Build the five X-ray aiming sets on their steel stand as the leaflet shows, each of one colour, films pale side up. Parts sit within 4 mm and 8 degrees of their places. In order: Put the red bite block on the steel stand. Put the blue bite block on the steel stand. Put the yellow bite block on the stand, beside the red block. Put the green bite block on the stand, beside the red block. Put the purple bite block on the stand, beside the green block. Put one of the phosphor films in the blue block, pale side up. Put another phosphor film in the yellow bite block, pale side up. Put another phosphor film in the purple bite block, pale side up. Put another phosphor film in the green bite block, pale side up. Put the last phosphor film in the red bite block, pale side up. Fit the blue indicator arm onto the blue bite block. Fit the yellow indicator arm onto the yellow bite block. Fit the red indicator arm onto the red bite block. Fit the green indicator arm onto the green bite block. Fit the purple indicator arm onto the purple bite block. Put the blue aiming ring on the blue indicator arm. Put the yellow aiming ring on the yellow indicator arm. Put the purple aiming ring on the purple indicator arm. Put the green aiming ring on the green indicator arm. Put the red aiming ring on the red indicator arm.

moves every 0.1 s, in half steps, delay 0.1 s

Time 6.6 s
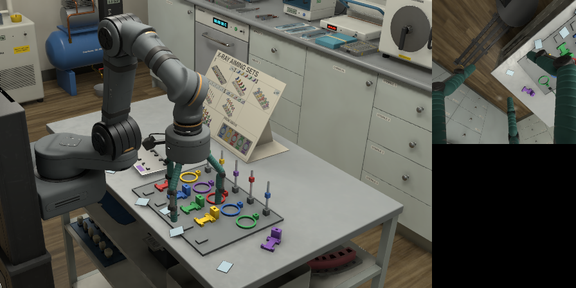C528 R487685526500600501440499580128e447595565

hold
hold
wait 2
R509490521500498500500
R521480549500494500460
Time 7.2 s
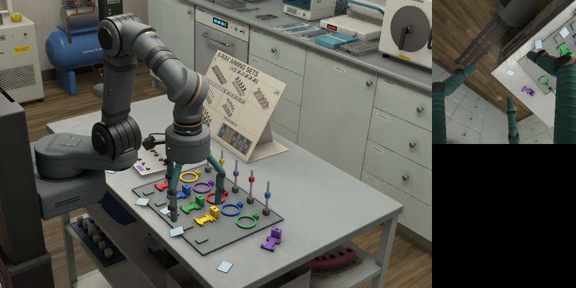C528 R487685526500600501440499580128e447595565

R528486589500488500460
R530500617500484500460
R526512633500482500460
R517518636500480500460
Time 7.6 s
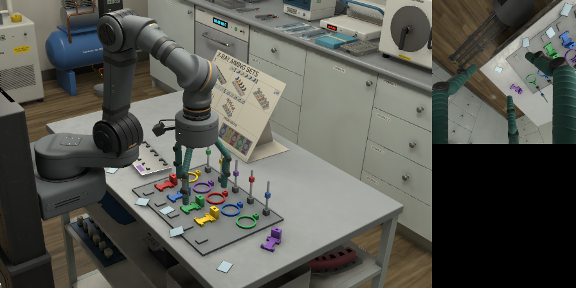C528 R493683547500600500433500574114e444594578

R507524638500480500460
R499526637502482498460
R491528638502482498460
R483530635502480500462
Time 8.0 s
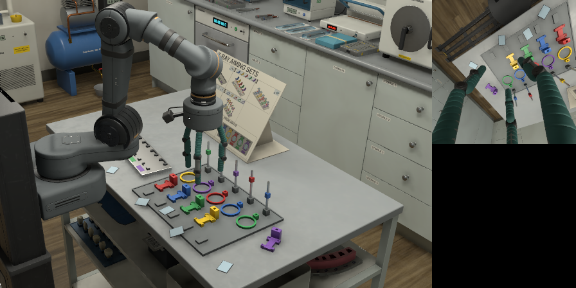C528 R494689577500600500423500563078e440594591

R475532634502480500500
R469532633502480498500
R459532632502482498500
R452532626502484500500
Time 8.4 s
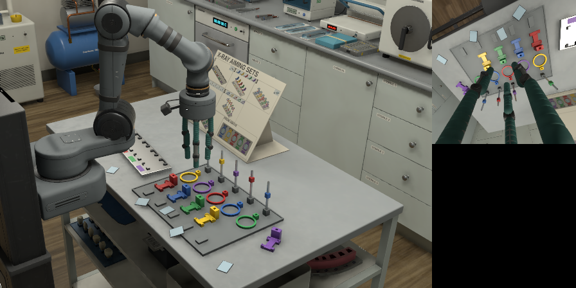C528 R489695603500600499415500553046e437594599

R448530612502484500500
R448530594502486500500
R458528565502492498500
R473526535502496500500
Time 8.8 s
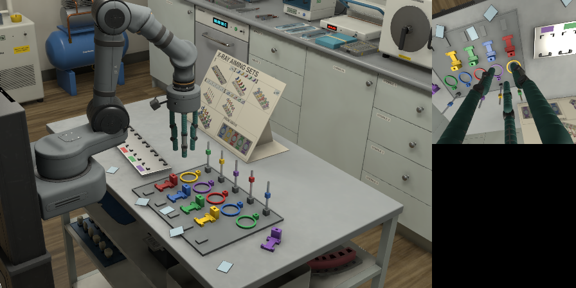C528 R478702628500600499409500542044e433594610

R488514514
R497504504
hold
hold
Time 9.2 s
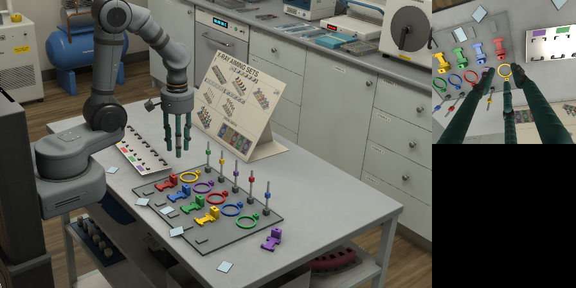C528 R474706633500600500409500541044e433595612

R501518496
R499540494
R495556493500500498500
R495560493
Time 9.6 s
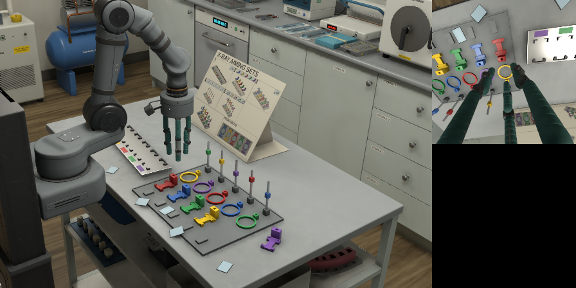C528 R474711632500600500409500541044e438596615

R495550493
R499534494e522510515
R499516496e507506509
Re499502504
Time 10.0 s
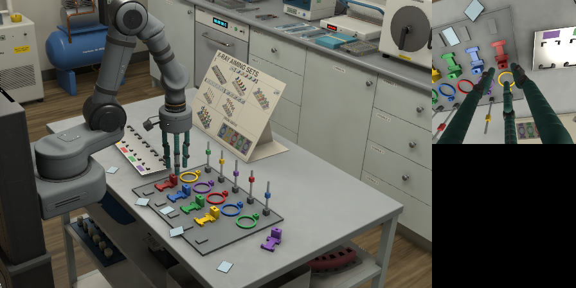C528 R473721630500600500409500541044e444597618

hold
hold
R502508500
R500516500
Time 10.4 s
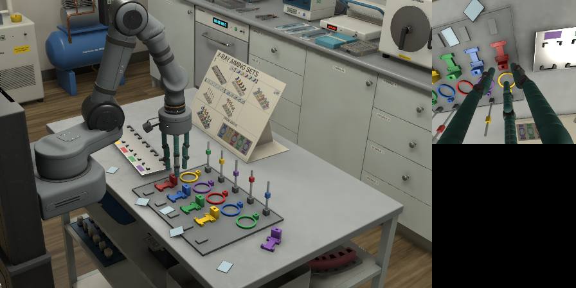C528 R473721630501600500409501541044e443598618

R500524500e518512515
R500526500e518514517
R500522500e514512512
R500514500500500500500e509510507
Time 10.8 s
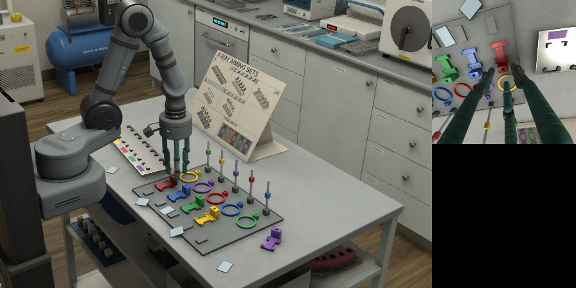C528 R473726630500600500409500541044e447600621

R500508500e503506507
R500504500e499504504
Re500502502
hold
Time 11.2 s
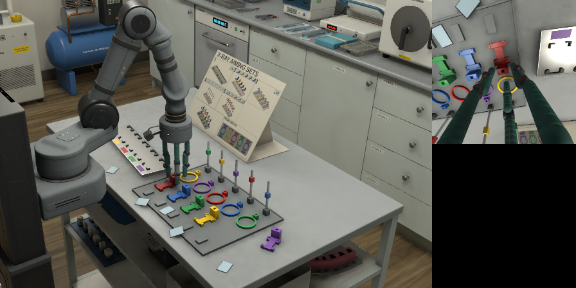C528 R473728630500600500409500541044e449601622

hold
R500500500500500500484
hold
hold
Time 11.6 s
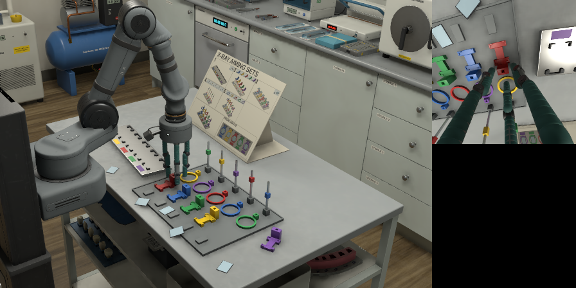C528 R473728630500600500409500541040e449601622

hold
hold
hold
R500500500500500500496
hold
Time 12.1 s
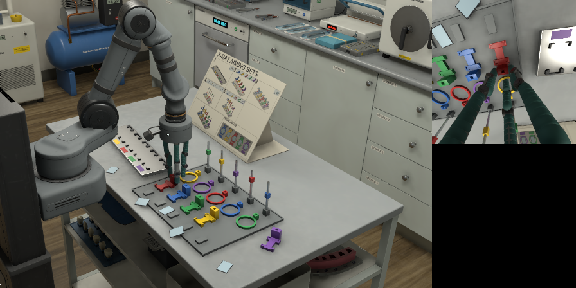C528 R473728630500600500409500541031e449601622

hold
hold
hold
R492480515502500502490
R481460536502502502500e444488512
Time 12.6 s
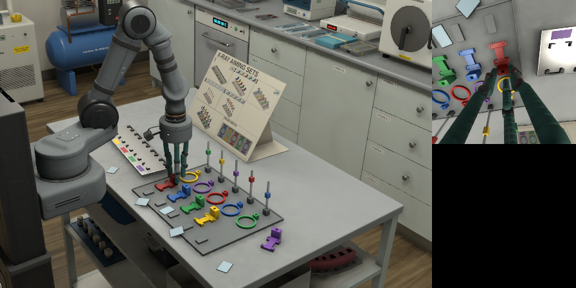C528 R472727631500600501409499541031e447601622

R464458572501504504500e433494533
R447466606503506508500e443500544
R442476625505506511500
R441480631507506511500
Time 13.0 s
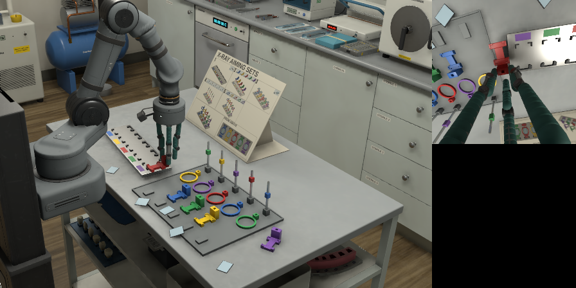C528 R462719652495600502411494544030e434600631

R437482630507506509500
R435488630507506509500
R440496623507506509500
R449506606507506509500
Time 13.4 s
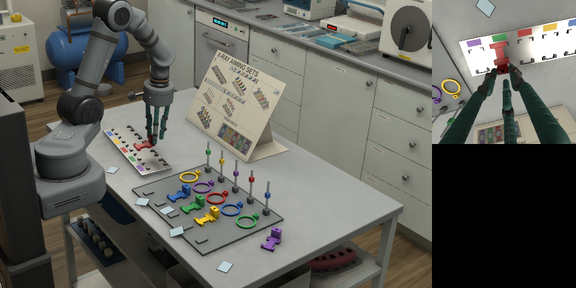C528 R450716676489599505413488548032e429602640

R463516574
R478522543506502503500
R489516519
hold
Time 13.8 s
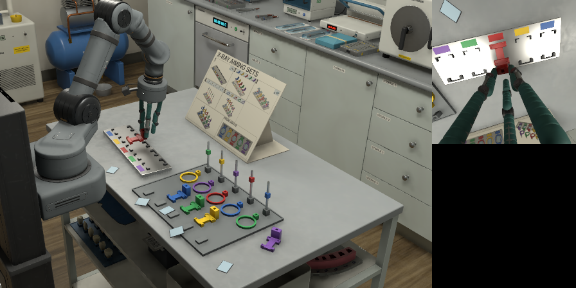C528 R443720691486599508414484549030e428607650

hold
R500500500
R500502500
R500506500
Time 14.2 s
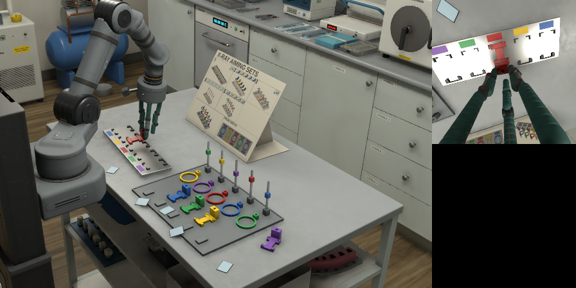C528 R443720690486599508415483549030e428607650

R500510500
R500512500
R500510500
R500510500
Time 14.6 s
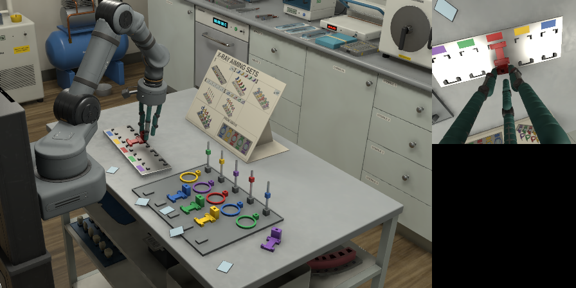C528 R443722690485599508415483549030e429608651

R500510500
R500510500
R500510500
R500510498
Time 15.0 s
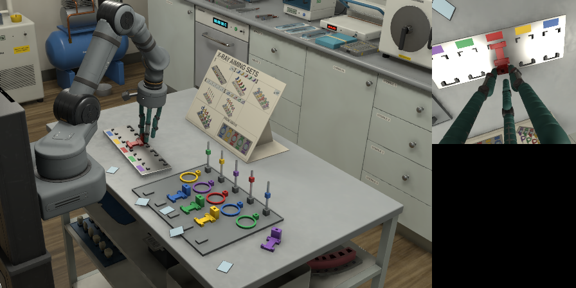C528 R443724690485599508415483549030e429609652

R503510496500500500500
R505506493
R505506497497500495500
R502508500491502493500
